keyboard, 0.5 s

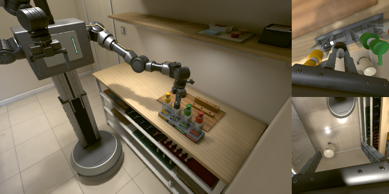R -419 309 613, 0 100 0, 75 0 66, 110. L 194 626 753, 0 100 0, 15 0 -99, 21. Base. Camera 819, -1 61 79, 100 2 0

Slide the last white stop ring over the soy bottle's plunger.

L> f1 z14
